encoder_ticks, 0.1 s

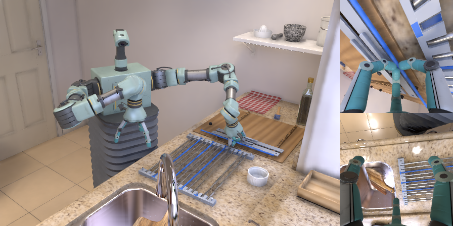R joints 96 28 -70 110 -130 140 134, 428 -107 439, -1 0 -100, 22 97 0, 142, tips 0 -82 147, 71 41 147, -71 41 147. L joints 110 54 -130 100 -130 110 -60, 441 464 273, -18 43 -88, 34 -81 -47, 4, tips 0 14 133, 7 -4 134, -7 -5 134. Torso joints 370. Base. Camera 1557 -613 1128, -78 47 -42, 50 86 2
3142,2371,1247,3302,564,3640,3572,142,0,-82,147,71,41,147,-71,41,147,3303,2663,565,3180,573,3298,1360,4,0,14,133,7,-4,134,-7,-5,134,370,0,0,2048

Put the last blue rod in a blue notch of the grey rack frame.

3142,2371,1247,3301,564,3640,3572,142,0,-82,147,71,41,147,-71,41,147,3301,2663,565,3180,573,3297,1361,0,0,11,132,2,-2,129,-3,-2,129,370,0,0,2048
